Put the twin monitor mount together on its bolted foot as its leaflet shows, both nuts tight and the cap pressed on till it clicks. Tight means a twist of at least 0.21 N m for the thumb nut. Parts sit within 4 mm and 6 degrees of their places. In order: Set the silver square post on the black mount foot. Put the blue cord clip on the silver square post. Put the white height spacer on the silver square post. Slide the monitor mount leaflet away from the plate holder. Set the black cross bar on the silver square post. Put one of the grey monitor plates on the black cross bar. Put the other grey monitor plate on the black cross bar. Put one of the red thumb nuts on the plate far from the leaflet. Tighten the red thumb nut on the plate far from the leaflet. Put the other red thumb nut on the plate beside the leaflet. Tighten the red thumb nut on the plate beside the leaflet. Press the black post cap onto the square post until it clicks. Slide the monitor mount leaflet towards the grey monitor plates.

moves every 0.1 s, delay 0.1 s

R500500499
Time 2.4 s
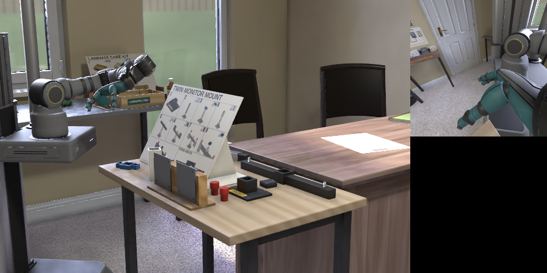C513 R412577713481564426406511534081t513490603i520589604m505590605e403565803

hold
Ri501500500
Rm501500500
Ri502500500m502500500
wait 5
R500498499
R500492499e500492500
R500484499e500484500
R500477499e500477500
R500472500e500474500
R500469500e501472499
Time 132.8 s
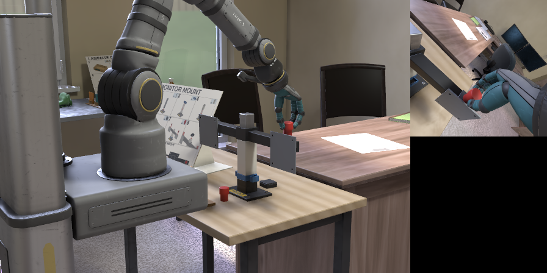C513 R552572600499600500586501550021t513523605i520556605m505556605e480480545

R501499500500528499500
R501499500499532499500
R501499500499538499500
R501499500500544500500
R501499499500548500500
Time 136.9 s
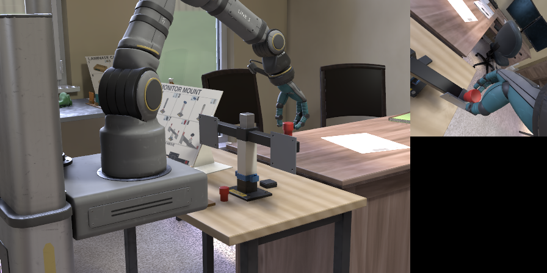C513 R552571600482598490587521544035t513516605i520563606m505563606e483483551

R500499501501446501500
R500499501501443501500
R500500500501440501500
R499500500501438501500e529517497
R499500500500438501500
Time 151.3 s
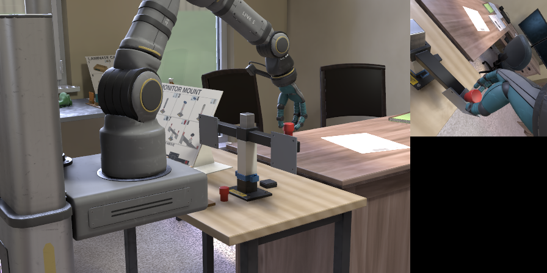C513 R552572600484598486575521562035t513515604i520564606m505563605e485483549

R500499500501440501500
R499500501500437501500
R499500500500434501500e531518497
R498500500501433501500
R498501499501433501500
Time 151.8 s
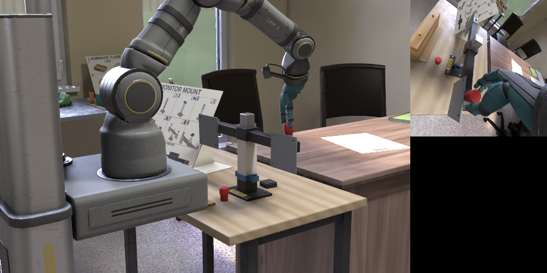C513 R552572600504598479488522597035t513515604i520564606m505563605e498487543

R499501498500433501500
R500501498500437500500
R500500498500457500500
hold
hold
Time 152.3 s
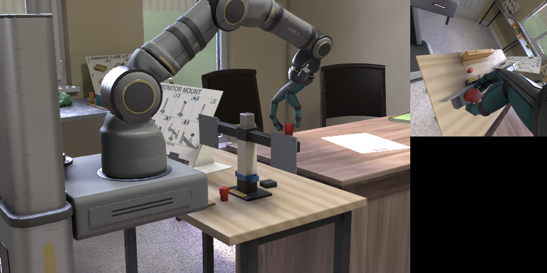C513 R552572600518598490416521551035t513515604i520564606m505563605e509498546

hold
R500500500499501500500t500504500i500497500m500497500
R500500500499502500500t500506500i500494500m500495500
R500499500500503500500m500495500
R500499500500504500500t500505500i500494500m500495500
R500499500500504500500t500499500i500495500m500495500
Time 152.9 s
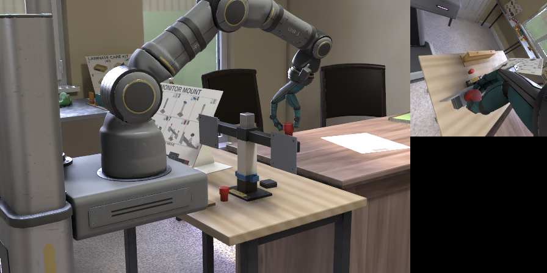C513 R552572600518598489417521551027t513520605i520559606m505559605e509499547

R500500500500507500500t501510497i499495498m500495498
R501500500500525501500t503526491i498488496m500490495
R501500500500547501500t505538482i497483493m499485492
R501499501500561500500m499485493
R501499501500566500500t505537481i498481493m499482492
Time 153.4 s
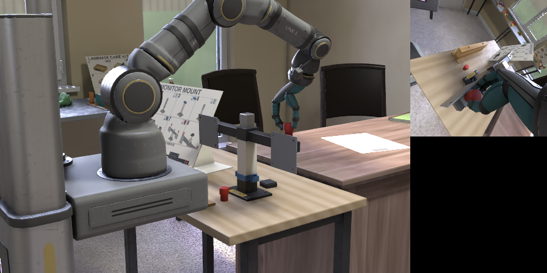C513 R552573600513598484436521574021t513522604i520555605m505556604e507495545

R501499500500566500500t505536482
R502499500500566500500t504533484i498483494m500484493
R501499499500565499500t504530487i497485495m501486494
R501499499500564499500t504526489i497488496m501488495
R501499499500561499500t503523492i498489497m501489497
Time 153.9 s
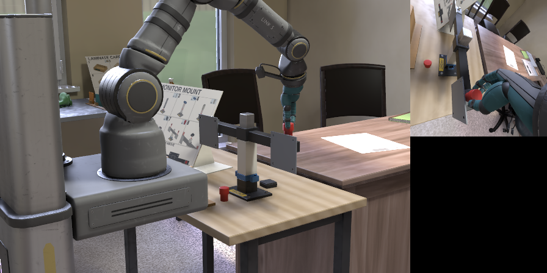C513 R552573600492598480533522592020t512523604i520555605m504556604e494485543

R501499499500558499500t503521493i499490497m500491497
R501499499500556499500t503519494i499491497e471503528
R501499499499555500500t503517495i499491498m499491497
R501499499499557500500i499492498m499492497
R501499498499560500500t504520494i498491498m499491497
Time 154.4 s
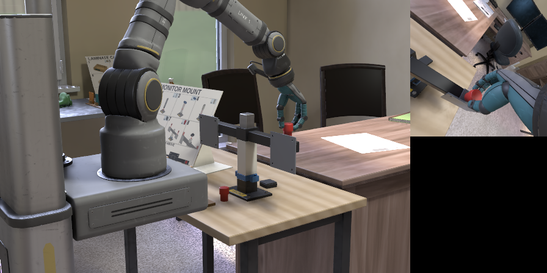C513 R552573600479598494594522528021t512522604i520555605m506557605e481484553

R500499498499563499500t504522493i498490497m500490497
R500499498498565499500
R499499498498566500500m500490496
R499500498499566500500
R499500498499566500500t503521493
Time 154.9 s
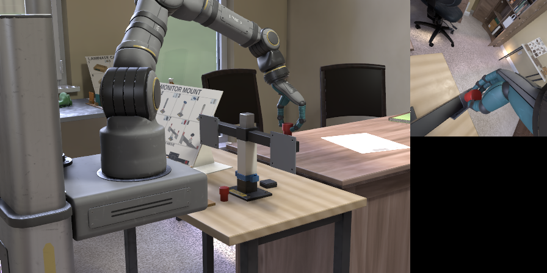C513 R552572600484598514574521436021t512522604i520556605m505556605e476494569

R498500499499567501500
R498500499499567501500
R498500499500566501500
R497500500500566501500
R497500500500562501500
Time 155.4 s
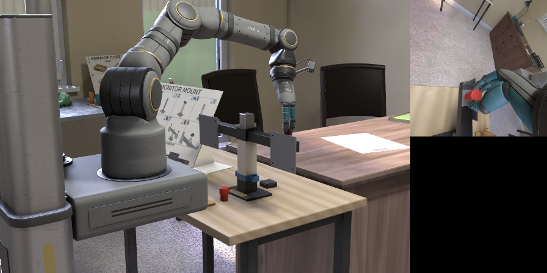C513 R552572600505598520480521404021t512522604i520555605m505556605e486508576

R498500500500543501500
hold
R499499500500506501500
hold
hold
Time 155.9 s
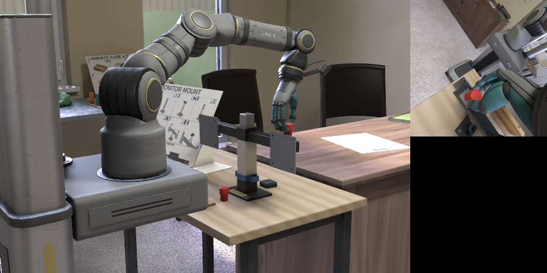C513 R552572600515598514430520432021t512522604i520555605m505556605e494513574

R500500500500498500500t503516495i499492498m500493498
R500500500500497500500t501506499i500497499m500498499
R500500500500496500500t500499500i500501500m500501500
R501499500501493500500t499499500i500501500m500501500
R501499499501474500500t499498500i499502500m500502500
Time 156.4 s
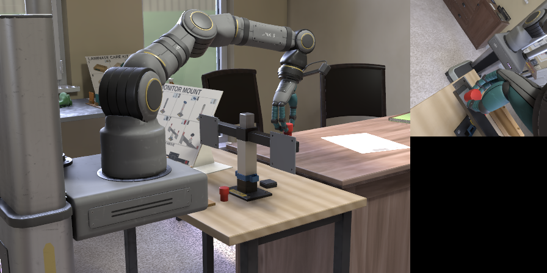C513 R552572600514598514431520430023t513521605i520557605m505557605e494513575

R502498499501453500500t499498500i499502500m500502500
R502498498500439500500t499495500i500505500m500505500e469482504
R502498499500434499500t500495500i500505500m500504500
R502499499499433499500t500497500
R502499499499432499500i500501500
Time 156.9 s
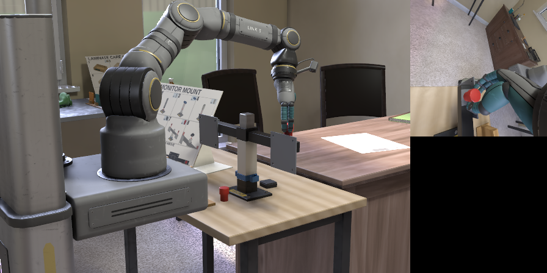C513 R552572600501598521492521403032t512517605i520562606m505562605e485507576

R502499499499432499500
R502499500500433500500
R502500501500433500500
R502500501500433500500
R501500501500434499500
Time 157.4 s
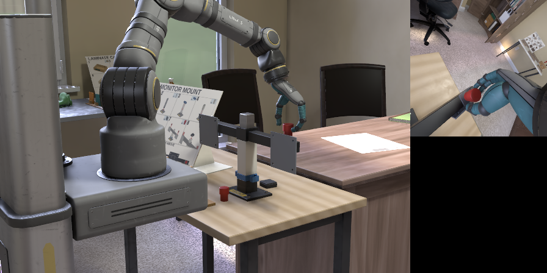C513 R552572600482598511582522447035t512516605i520563606m505563605e476492567

R500499501501436499500
R500499501501440499500
R501498501501443500500
R501498500500445500500
R501499500500445500500
